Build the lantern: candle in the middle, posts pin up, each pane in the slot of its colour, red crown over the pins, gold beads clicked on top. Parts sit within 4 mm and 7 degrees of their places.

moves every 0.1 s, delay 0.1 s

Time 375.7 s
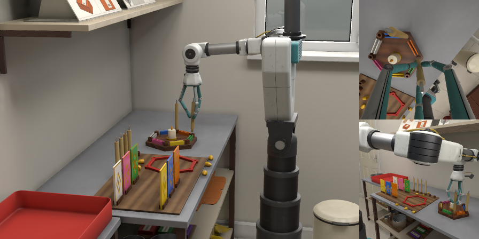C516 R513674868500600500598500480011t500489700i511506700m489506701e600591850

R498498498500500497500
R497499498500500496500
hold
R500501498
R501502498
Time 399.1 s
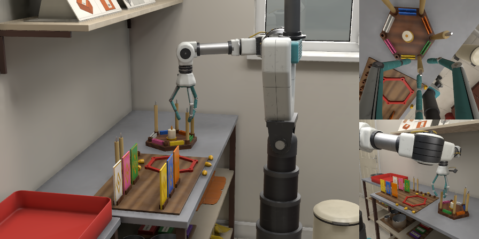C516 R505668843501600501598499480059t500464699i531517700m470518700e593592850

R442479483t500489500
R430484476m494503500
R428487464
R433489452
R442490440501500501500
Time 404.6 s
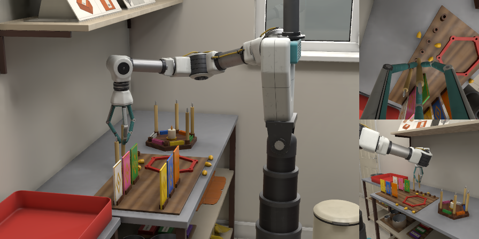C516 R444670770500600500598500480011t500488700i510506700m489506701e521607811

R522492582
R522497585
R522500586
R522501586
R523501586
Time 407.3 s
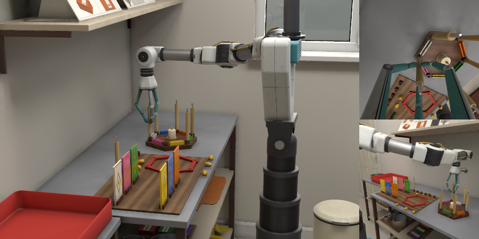C516 R464676854503600496598496480011t500488700i510506700m489506701e550600838

R501505499
R501506498
R501506499
R501505499
R501505499
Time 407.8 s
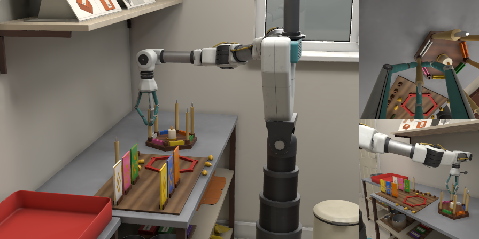C516 R464679854503600496598496480011t500488700i510506700m489506701e550601838

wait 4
Rt500501500i499500500m501500500
R501498499t500499500i500500501m500500501
R501497499i501500500m499500500
R501496499t500499499i501500499m499500499
R500495498t500498500i502501499m498501499
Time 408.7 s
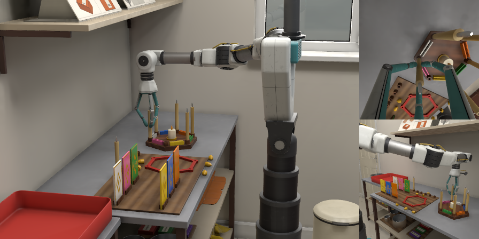C516 R464680854503600496598496480014t500487700i511507700m487507701e550601838

R500491498t500497500i502501500m498502500
R501481498t500492500i507504500m493504500
R501470498t500488500i511506500m490506499
R501460496t500484500i514508500m487508499
R500456490t500483500i515509500m486508499
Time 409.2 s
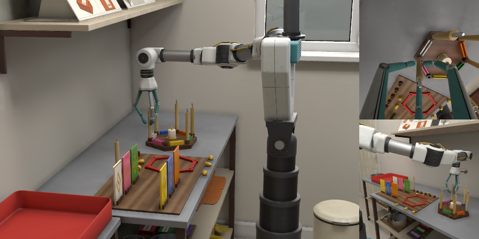C516 R464675854503600496598496480031t500478699i518511700m481511700e550600838

R500459476t500483500i515509500m486509500
R499463459t500484500i515509500m485509500
R498472440t500489500i511506500
R497479426500500500500
R496487417501500501500
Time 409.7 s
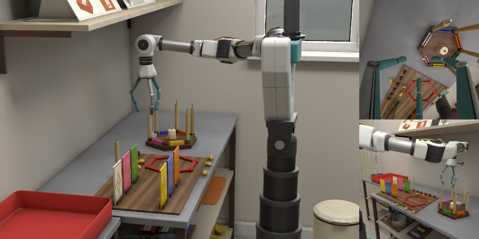C516 R464659841503600496598497480085t500451700i542524700m458524700e551595840

R495491414
R493494414
R490494414500500500500e471512480
R486495415500500500500
R482495416
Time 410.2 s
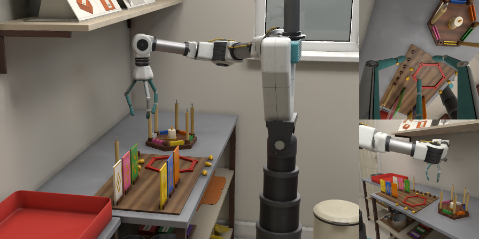C516 R460656807502600498598498480086t500450700i543525700m457525700e541599833

R477495418501500501500
R473495419
R469495420501500501500
R468496421
R469498424501500501500
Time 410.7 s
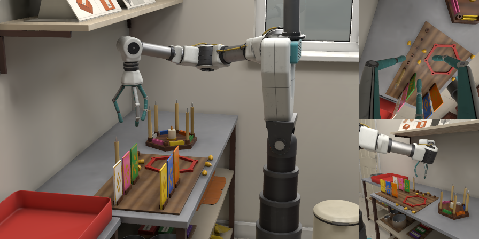C516 R451655777501600499598499480086t500450700i543525700m457525700e526600821

R471501430
R477506444
R484510460
R491509478
R496505490
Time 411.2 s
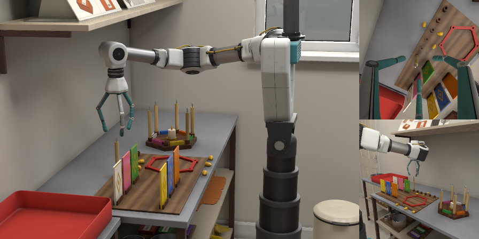C516 R440656751501600500598499480086t500450700i543525700m457525700e512599802

hold
hold
hold
R501514499t500506500i495497500m505497500
R501530500t500511500i490495500m510494500
R502549500t500512500i490494500m510494500
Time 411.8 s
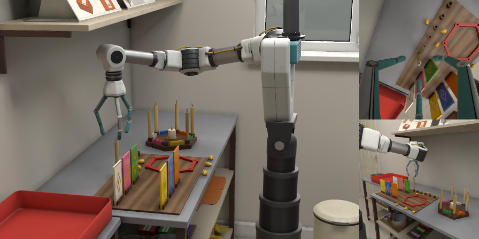C516 R439660749500600500598500480080t500454700i541523700m460523700e511601800

R501558500t500512500i489494500m510494500
R501555499t500512500i489494500m511494500
R501545498t500512500i489494500m511494500
R501528499t500504499i495497499m505497499
Rt500509498i488493497m511493497
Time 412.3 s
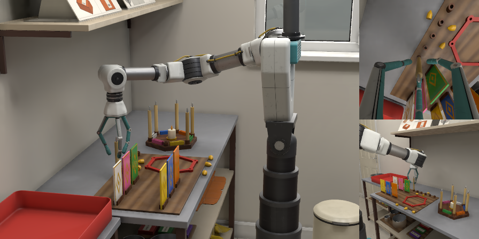C516 R439679749500600500598499480044t500472700i525515700m475514700e513609799

R501504499t500502499i497498499m502498499
Rt500508499i491495498m509495498
Rt500497502i504502502m496502502
Rt500497501
Rt500503501i496498501m504498501
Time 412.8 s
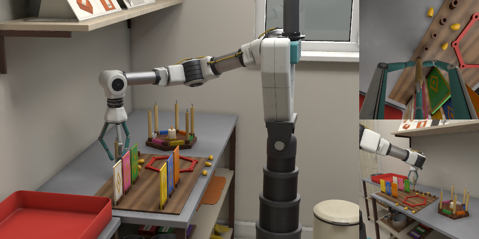C516 R439683749500600500598500480029t500478699i517510699m482510699e514611798

Rt500505501i495497501m505498501
Rm505497501
Rt500506500i495497500m505497500
Rt500507499
Rt500506499m504498499
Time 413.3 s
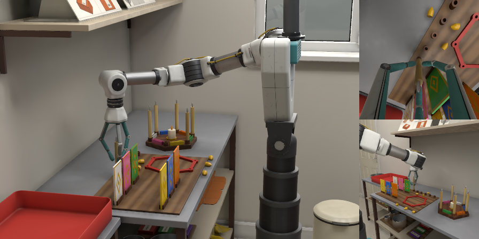C516 R439683749500600500598500480016t500485700i512507700m488507700e514611798

Rt500505500m503499500
Rt500506499i496497499m505497499
Rt500508499i495496499m506496499
Rt500508498i493494498m507494498
Rt500509497i492493497m508493497
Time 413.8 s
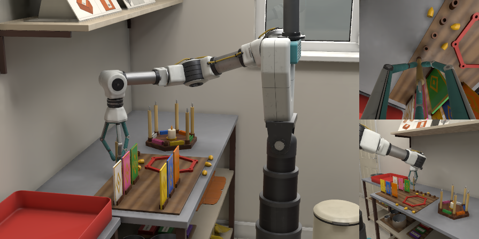C516 R439683749500600500598500480012t500489700i511507700m489507701e514611798

Rt500507497
Rt500506497m507492496
hold
R501497499
R501487499
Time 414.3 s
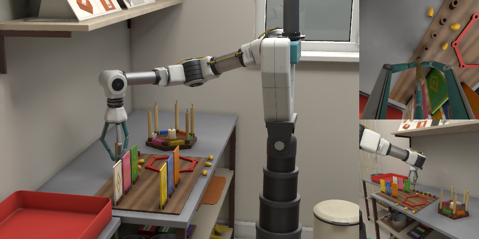C516 R439683749500600500598500480011t500487700i511506700m489505700e514611798

R501475500
R503466505e500490507
R508464512
R516469529
R524474545
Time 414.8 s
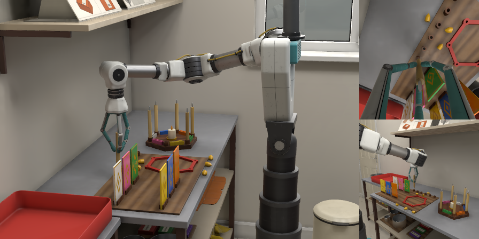C516 R441672753500600500598500480011t500487700i511506700m489505700e515607803

R531483560
R535490567
R537496571
R538498572
R538500573
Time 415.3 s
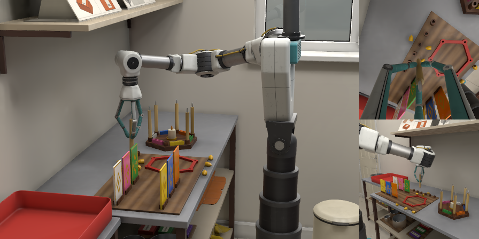C516 R452668777499600500598501480011t500487700i511506700m489505700e527606819

R538501573
R538501572
R538501572
R538501572
R538502572
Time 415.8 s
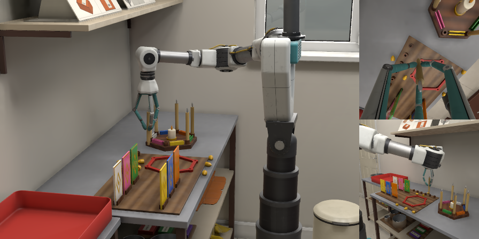C516 R469669810500600500598500480011t500487700i511506700m489505700e553603839

R536504569
R534507564
R527510551501500500500
R519513536
R510509519
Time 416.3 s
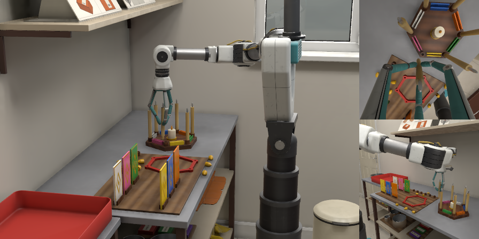C516 R481672834500600500598500480011t500487700i511506700m489505700e570600846

R505505508
hold
hold
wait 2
R500498498501500499500
R500498497501500498500
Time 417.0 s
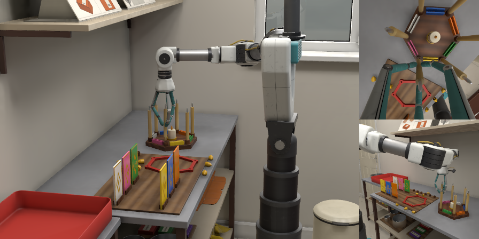C516 R483674837500600500598500480011t500487700i511506700m489505700e571600846

R500499497
R500500498
R501502499
R501503499
R501504499
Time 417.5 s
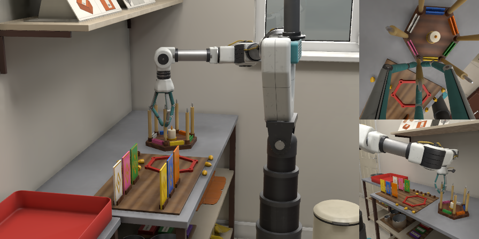C516 R482674836502600501598499480011t500487700i511506700m489505700e570600846

R501505499
R501505499
R501506499
R500506499
R500506499
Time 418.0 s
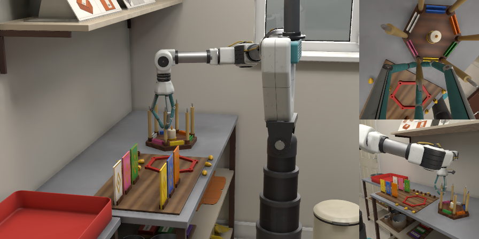C516 R483678836502600501598498480011t500487700i511506700m489505700e570601846

R500506499
R501505499
R501503498
R501501498
hold
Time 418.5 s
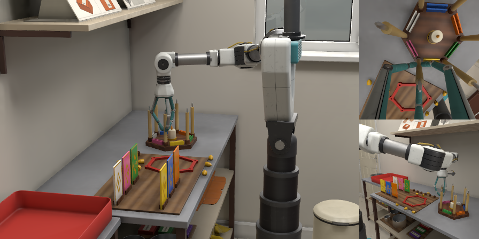C516 R483680836502600501598499480011t500487700i511506700m489505700e570602845

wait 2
Rt500501500i499500500m501500500
R501497499t500501500i500500501m500500501
Rt500499500i501500500m499500500
R500496499t500498499i501500499m499500499
R500495499t500498500i502501499m498501499
R500491499t500497500i503501500m498501500
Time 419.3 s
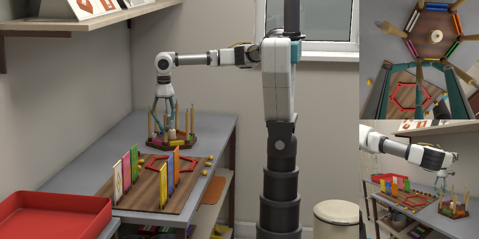C516 R483680836502600501598499480015t500486700i512506701m488506700e570602845

R501481499t500493500i507504500m494504500
R501470498t500488500i510506500m490507500
R501462495t500485499i513508499m487509499
R502461489t500488500i511507500m489507500
R504467472i507505500m493504500
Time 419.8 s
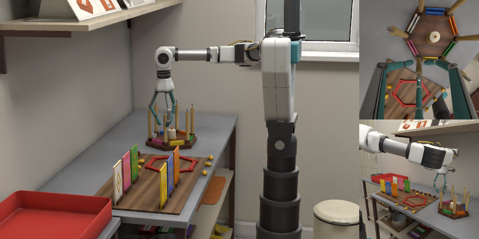C516 R482672836501600501598499480041t500472700i523513700m477513700e570599846

R505475454t500498500i503502500
R504484433
R500490420500500500500
R492493414
R484495412
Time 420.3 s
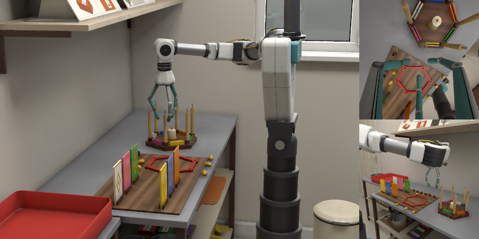C516 R483662814501600501598499480055t500466699i530517700m471517700e563600844

R476495413499500500500
R471496414
R468496415499501501500
R467496416e440498460
R467496416e441493456
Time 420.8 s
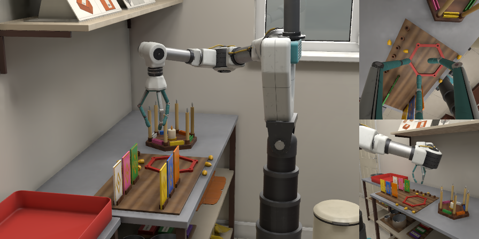C516 R474661783501600501598499479055t500466699i530517700m471517700e544604833

R467497417
R468499419
R469502424
R475507439
R483510456500501502500
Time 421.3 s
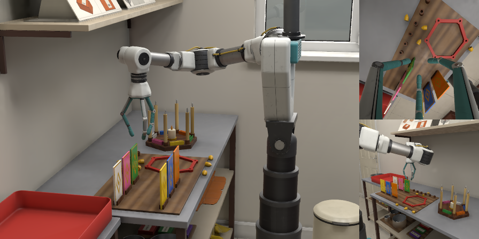C516 R460661750501600501598499479055t500466699i530517700m471517700e520603813

R491509475
R497505488
hold
hold
hold
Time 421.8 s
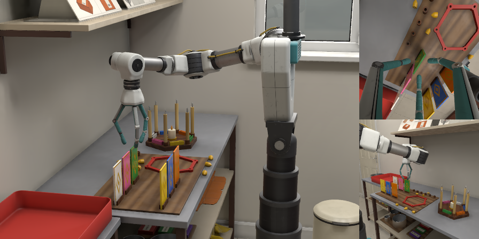C516 R456664739500600501598500478055t500466699i530517700m471517700e515604804

R501508500499499500500t500503500i497498500m503498500
R501517500t500505500i495497500m505497500
R501524501t500505500
R500522500500500500500t500505500i495497500m505497500
R500515499t500505499i493496498m506496498
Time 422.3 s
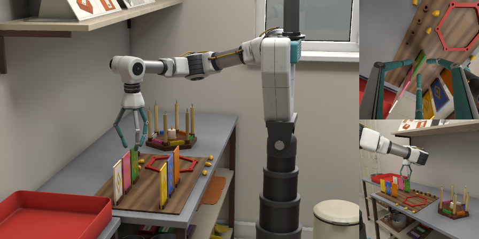C516 R456668739500600500598500479046t500470699i526515700m475514700e516606804

Rt500518495i477487492m523487492
Rt500503499i495497499m505498499
R501500499t500496502i506504503m494504503
Ri513508504
Rm493504502
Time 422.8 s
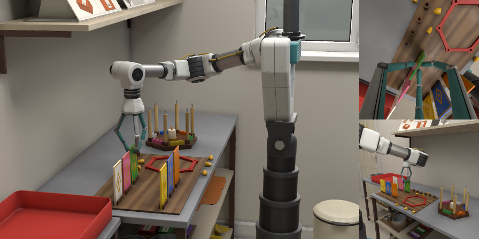C516 R456672739500600500598500479031t500476699i518511699m482511699e516608804

Ri502501500m498501500
Rt500514500i490494500m510494500
Rt500516500
Rt500516500
hold
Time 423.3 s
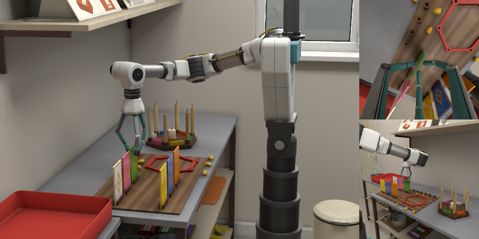C516 R456672739500600500598500478015t500489700i513508699m487508700e516608804

hold
Rt500504499i498498500m501498499
Rt500505498i498497501m502497499
Rt500506497i497496500m503496498
Rt500507496i497495499
Rt500507497i497494498m503495498
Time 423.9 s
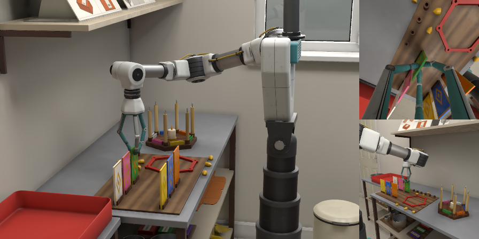C516 R456672739500600500598500478010t500493699i511507701m489507699e516608804

Rt500508497i498494497
hold
hold
hold
R501487498
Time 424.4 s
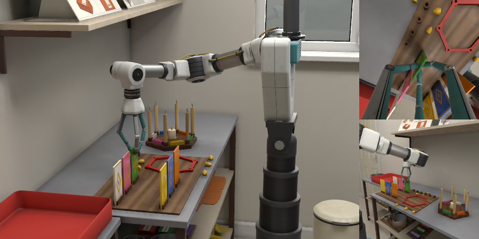C516 R456672739500600500598500478009t500493699i511507699m489507699e516608804

R501476499
R506467506
R514468516
R527474533
R537481549
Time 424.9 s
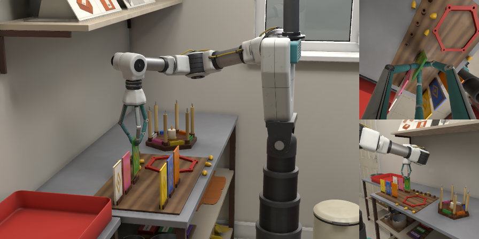C516 R458663742499600500598500479009t500493699i511507699m489507699e516605806

R547489561
R551495567
R553499569500501499500
R554501569
R554501569
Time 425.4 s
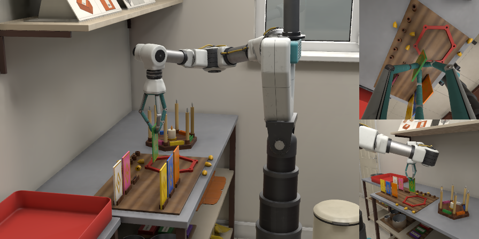C516 R478660770499600499598501478009t500493699i511507699m489507699e541602832

R554501569
R554502569
R553501569
R553501569
R553501569501501499500
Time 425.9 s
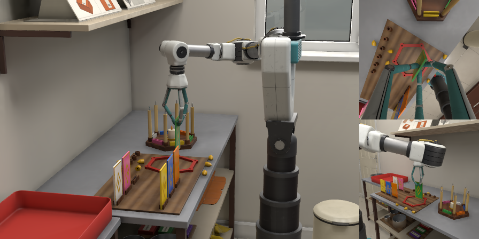C516 R498661796500600499597500478009t500493699i511507699m489507699e567598846

R553501569
R552501570
R547501573
R540501575
R526501576
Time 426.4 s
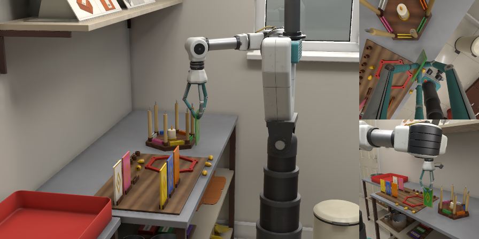C516 R518662825500600500597500477009t500493699i511507699m489507699e601586851

R510501573500501500500
R490501562
R474500548
R464500531
R462499519
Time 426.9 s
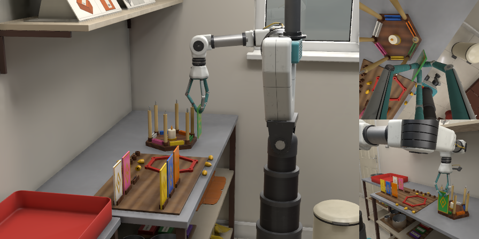C516 R517663853500600499597499476009t500493699i511507699m489507699e605584851

R472498508
hold
hold
hold
R501499498501500501500
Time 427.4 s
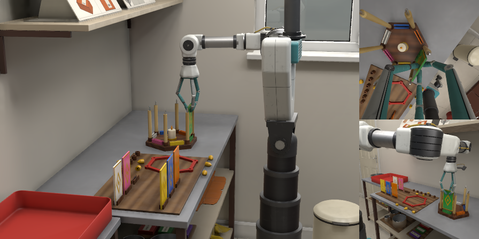C516 R510663855500600500597500476009t500493699i511507699m489507699e599587851

hold
R501499499
hold
R501498500499500500500
R502498500498501501500
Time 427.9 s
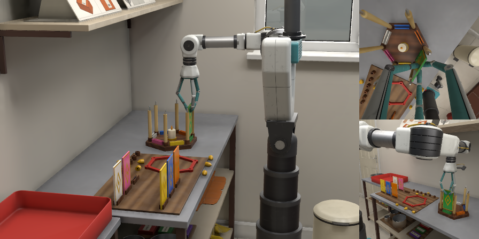C516 R509663855500600500597500476009t500493699i511507699m489507699e599587851

R502499500497502501500
hold
R501500499499501501500
R501502499
R501503499
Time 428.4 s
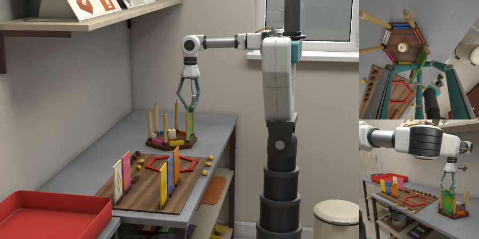C516 R510664856499600497597501474009t500493699i511507699m489507699e600587851

R501504499
R500505499
R500505498
R501505498
R501505498
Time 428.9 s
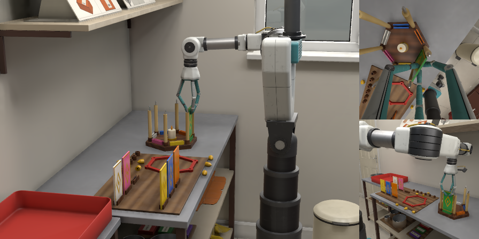C516 R510666856498600497597501474009t500493699i511507699m489507699e600587851

R501505499
R501505499
R500505499
R500505499
hold
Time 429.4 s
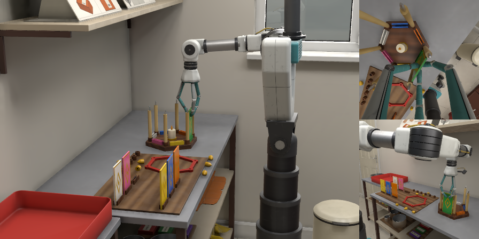C516 R510669856498600497597501474009t500493699i511507699m489507699e600588851

R501501499
hold
R501499498
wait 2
Rt500500501i500500501m500500501
R501497499t500501500i500500501m500500501
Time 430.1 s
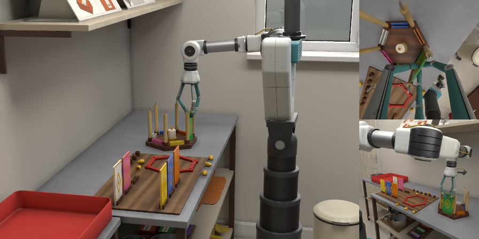C516 R510670856498600497597501474010t500493699i511507699m489507699e600588851

Rt500499500i501500500m499500500
R501496499t500499499i502500499m498500499
R500495499t500498499i502501499m498501499
R500491499t500498500i503501500m497501500
R500482498t500489500i507504500m493504500
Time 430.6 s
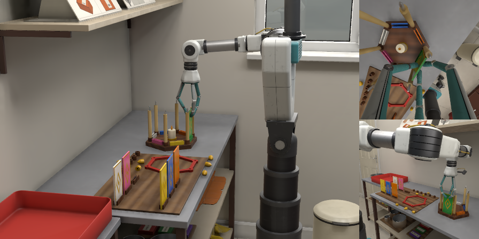C516 R510669856498600497597501474014t500490699i513508699m487508699e600588851

R501471497t500484500i512507500m488506500
R500459491t500481500i515508500m485508500
R499453482t500486500i512506500m488506500
R496456465i505503500m494503500e494492501
R495464449m499501500
